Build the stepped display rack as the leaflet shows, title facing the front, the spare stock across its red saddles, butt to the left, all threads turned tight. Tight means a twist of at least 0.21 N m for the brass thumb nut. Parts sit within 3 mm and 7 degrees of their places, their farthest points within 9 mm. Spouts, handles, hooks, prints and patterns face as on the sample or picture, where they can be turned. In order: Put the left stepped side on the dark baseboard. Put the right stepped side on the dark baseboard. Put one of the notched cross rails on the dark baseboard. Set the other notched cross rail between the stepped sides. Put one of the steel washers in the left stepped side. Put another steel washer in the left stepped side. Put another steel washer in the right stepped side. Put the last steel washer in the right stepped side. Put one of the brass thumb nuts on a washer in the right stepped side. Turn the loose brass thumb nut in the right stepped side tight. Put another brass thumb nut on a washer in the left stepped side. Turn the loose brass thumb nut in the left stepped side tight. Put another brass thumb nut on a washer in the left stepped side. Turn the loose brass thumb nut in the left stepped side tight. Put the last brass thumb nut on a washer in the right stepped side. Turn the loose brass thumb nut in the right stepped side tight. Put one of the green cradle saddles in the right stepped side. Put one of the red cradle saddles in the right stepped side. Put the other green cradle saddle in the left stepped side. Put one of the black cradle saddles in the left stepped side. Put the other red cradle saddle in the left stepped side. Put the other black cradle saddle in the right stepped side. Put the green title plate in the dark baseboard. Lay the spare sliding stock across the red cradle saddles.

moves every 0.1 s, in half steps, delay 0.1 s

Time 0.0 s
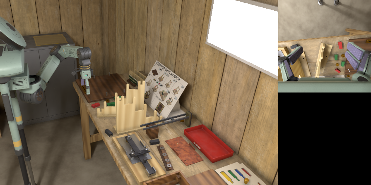C529 R428712633500600500467500594120e371677698

hold
R500494500
R500482500e500482500
R500472500e500470500
R500472500e500470500
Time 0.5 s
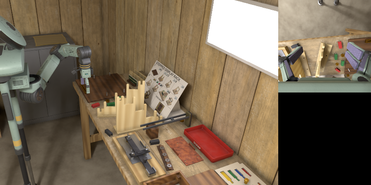C529 R428709633500600500467500594120e371676698

R500486500e500484500
hold
hold
hold
hold
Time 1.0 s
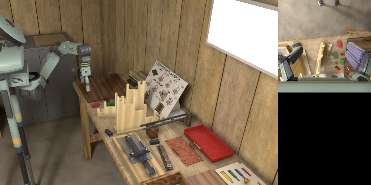C529 R428706633500600500467500594120e371671698

R512498503500502498460
R528494504501504496460
R552492507501508494460
R574488510504512493460
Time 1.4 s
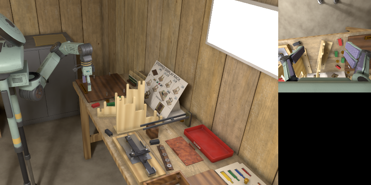C529 R432705634502600500469500595110e373672698

R588484511504514491460
R596482512503514488460
R599480513503512488460e547496473
R597482515502510490463e545494471
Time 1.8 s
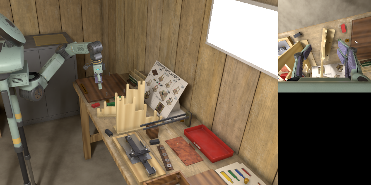C529 R451702637508600502479500598074e383672694

R598482513502508492500e548496467
R597484515502508492500
R599484515502508492500
R599486515500508492500
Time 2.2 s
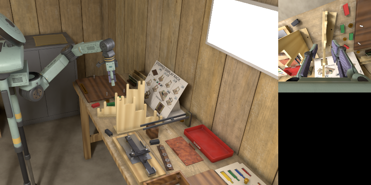C529 R473698640513599502485500599042e394671686

R594488512500506492500
R585492512502506492500
R560498509
R538502506
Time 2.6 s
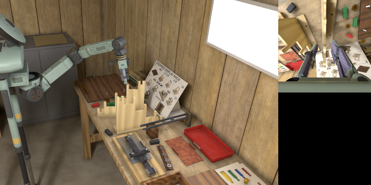C529 R491696643516599501490500599042e405672676

R518502504
hold
hold
hold
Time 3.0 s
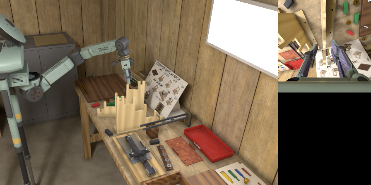C529 R495696643517598502490500599042e408672674

R500516498
R500534498500500500482
R500560500
R500576500
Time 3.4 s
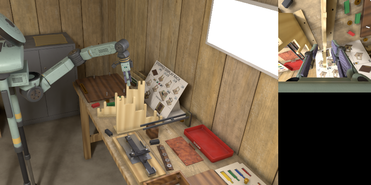C529 R495701643518598502490500599039e407674675

R500574500
R500554500
R500534500
R500522500
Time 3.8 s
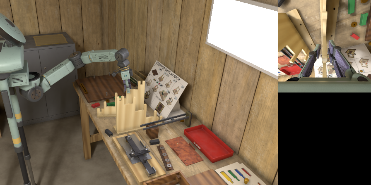C529 R495715643517598502490500599024e407681680

R500510500
hold
R500500500500500500476
hold
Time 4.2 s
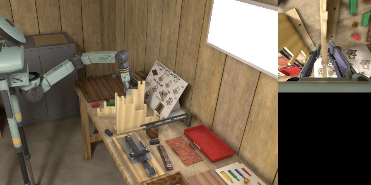C529 R495717643517598502490500599024e407682681

hold
hold
hold
hold
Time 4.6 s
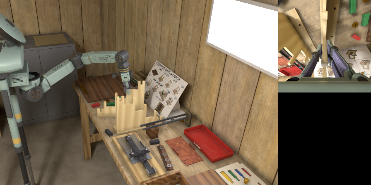C529 R495717643517598502490500599012e407682681

hold
hold
R500488500
R498476500
R498464500
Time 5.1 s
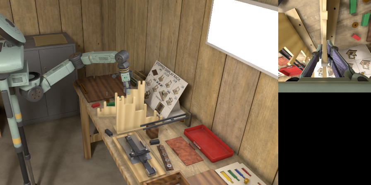C529 R495717643517598502490500599012e407682681

R496462501
R488462508
R474462515
R453456529500502500500
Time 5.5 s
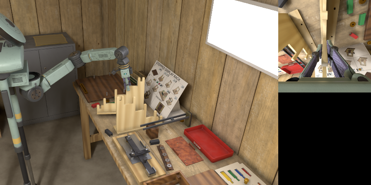C529 R494710644518598502490500599012e406679680

R437452538500504502500
R427448544500504502500
R425450543500504502500
R423456543502506500500
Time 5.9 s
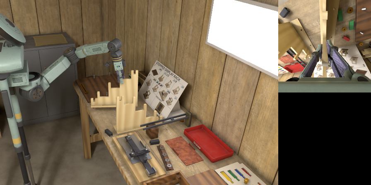C529 R481701651518598501492500600012e396675687

R421462544502506500500
R422470539500506502500
R427476536500506502500
R445482527500504502500
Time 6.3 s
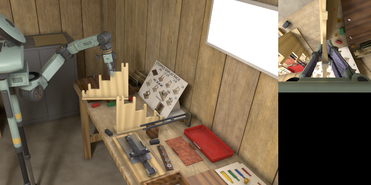C529 R465693660518598501496500600012e381673695

R466488517
R484494507
hold
hold
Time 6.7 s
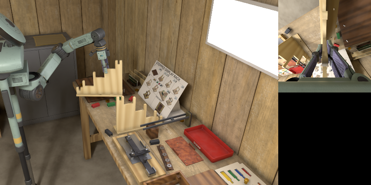C529 R456691664518598500498500600012e374674698

hold
B503500504
B512501514
B526502528
B539503543
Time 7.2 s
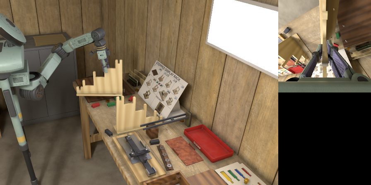C529 R457690667518598501497500600012e374674701

B550504555
B558505564
B560506567
B561507569
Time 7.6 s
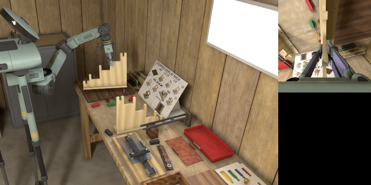C529 R464691701517598503481500598012e377674721

B559506566
B555505561
B546504551
B535503540
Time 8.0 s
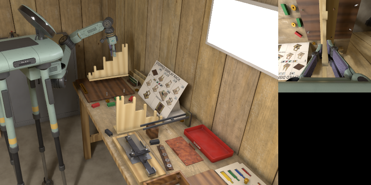C529 R464691745516598506462500593012e375674747

B522502526
hold
hold
hold
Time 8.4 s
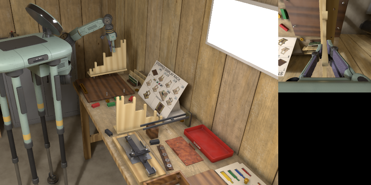C529 R461691764516598508454500589012e372674759

hold
hold
hold
hold
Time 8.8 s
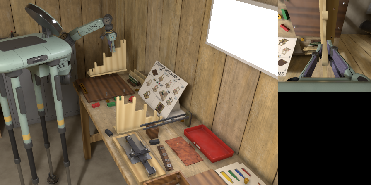C529 R461691763516598508455500589012e372674758

hold
R487502501
R473510502500502500500
R458526503500504500500
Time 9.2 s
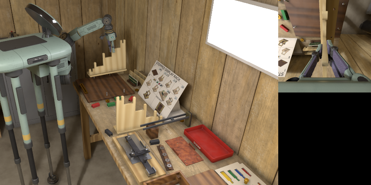C529 R459692763516598508455500589012e371674758

R452540504500504502500
R464540505500504502500
R485528503
R496514499
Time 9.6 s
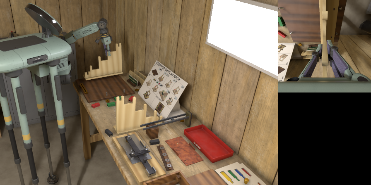C529 R451700764516598508458500591012e361681759

hold
hold
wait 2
R494498509
R488500518
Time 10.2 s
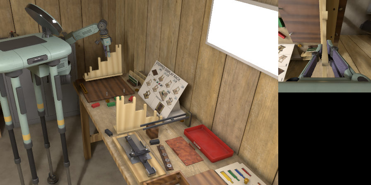C529 R451701764516598508457500591012e361682760

R481502531
R477502540
R478502536
R485502523
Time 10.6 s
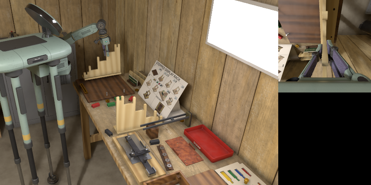C529 R448702770516598508458500591012e358684760

R494498511
hold
hold
hold
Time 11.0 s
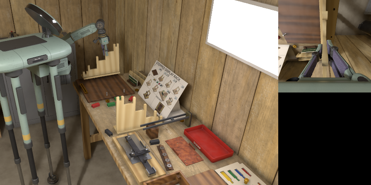C529 R446703774516598508458500591012e357685760

hold
R500500500
R498502500
R498506500e493496496
R500508498e489490494
R500512498e489488494
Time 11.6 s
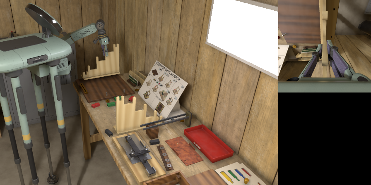C529 R446704774516598508457500591012e356685760

R500514498e489488494
R500516498e493496496
R502518498499500504500e500502500
R502518498e503506503
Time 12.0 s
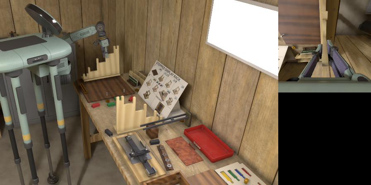C529 R446708773516598508457500591012e354683759

R503514497501500504500e503504503
R502510498e500500500
R500506498
hold
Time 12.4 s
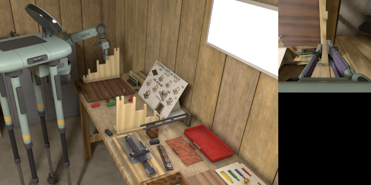C529 R447712773514599508458499591012e354684759

R500498500
hold
hold
R498502500500500500516
hold
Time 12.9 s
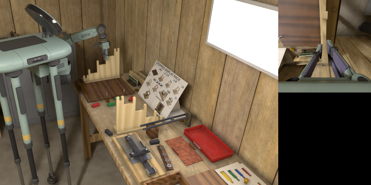C529 R447712773514599508458499591012e354684759

R500500500
hold
R500500500
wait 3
R496486499
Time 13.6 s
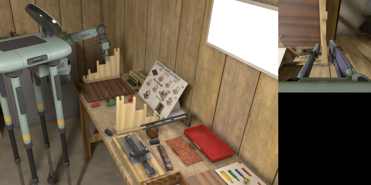C529 R446712773514599508458498591028e354684759

R493466496
R487438493
R481422492
R483426492
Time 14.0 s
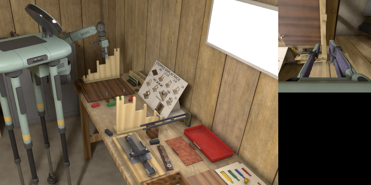C529 R445705772514599508458499591028e354681758

R488444491500500500514
R495464487
R503476476500500502500
R513478448499502504500
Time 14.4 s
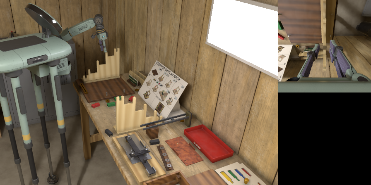C529 R442692770514599508457499590035e355675755

R521476421497502503500
R528478406497500503500e527462487
R532484398497500503500e532460484
R532488396497502503500e538462486
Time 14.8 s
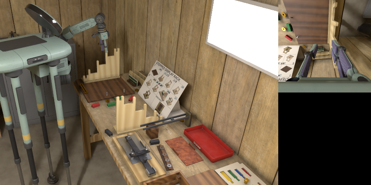C529 R446687755512599507458498591042e359669753

R533490395497502503500e545468489
R534492397497500503500e563486501
R534496397497500503500e568488498
R535498395495500505500e575490495
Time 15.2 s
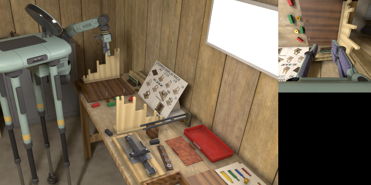C529 R453685732509599506458498591042e369662751

R535498393495500505500e581490493
R535502395497502503500e590496493
R532510396497502503500e592502491
R532520398495500505500e598514490
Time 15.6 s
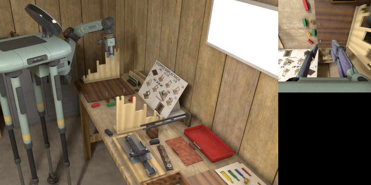C529 R461685710505600504459498591042e387660750

R532528400494500507500e596514484
R533530401494502507500e599518476
R536526399495502505500e593508465
R538518400497502503500e593508457
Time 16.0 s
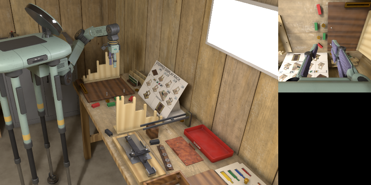C529 R468690688500600501460499591042e408662746

R540510398497500503500e596508445
R540506398497500505500e589506437
R540504400e588514431
R541500396495502503500e581512425
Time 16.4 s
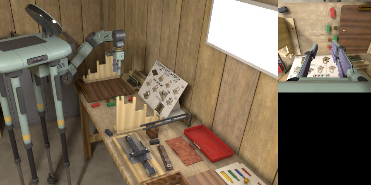C529 R477693666496600500460499592042e428663734

R543500397495502503500e569502419
R540500400497500503500e555494416
R540500400498500502500
R542498401498500502500
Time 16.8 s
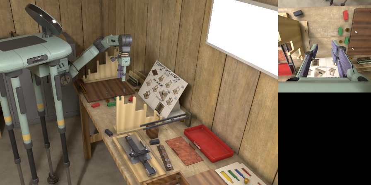C529 R485693643492600498461499592042e445664716

R542500401495500503500
R542500399
R541502402498502502500
R541506404498502502500
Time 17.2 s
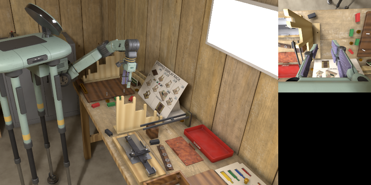C529 R494693621490599496461499592042e454665694

R539510412498500502500
R528510434498500502500
R519510461
R511506486
